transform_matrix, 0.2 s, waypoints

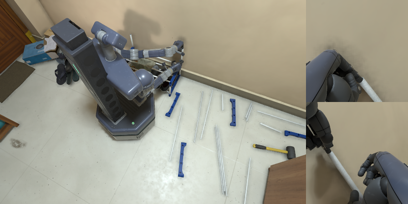R 609 -68 329, 80 54 -27, 60 -75 27, 18, tips 17 24 106, 17 70 107, 6 43 74, -10 40 65, -22 39 59. L 674 -58 415, 48 1 -88, -85 -24 -47, 0, tips 21 -44 80, 16 -55 127, 7 -43 74, -10 -40 66, -22 -38 60. Base. Camera -304 -717 1586, 31 36 -88, 69 -72 -5
right matrix: 0.058 0.599 0.799 0.609 0.374 -0.755 0.539 -0.068 0.925 0.268 -0.268 0.329; gripper: 0.018; thumb: 0.017 0.024 0.106; index: 0.017 0.070 0.107; middle: 0.006 0.043 0.074; ring: -0.010 0.040 0.065; little: -0.022 0.039 0.059
left matrix: 0.214 -0.850 0.481 0.674 -0.971 -0.237 0.013 -0.058 0.103 -0.470 -0.876 0.415; gripper: 0.000; thumb: 0.021 -0.044 0.080; index: 0.016 -0.055 0.127; middle: 0.007 -0.043 0.074; ring: -0.010 -0.040 0.066; little: -0.022 -0.038 0.060
base: 0.000 0.000 0.000

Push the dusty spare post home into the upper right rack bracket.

right matrix: 0.050 0.664 0.746 0.598 0.499 -0.664 0.557 -0.064 0.865 0.345 -0.365 0.334
left matrix: 0.224 -0.866 0.448 0.672 -0.970 -0.241 0.021 -0.055 0.090 -0.439 -0.894 0.391; thumb: 0.022 -0.044 0.080; index: 0.018 -0.041 0.122; little: -0.023 -0.039 0.061
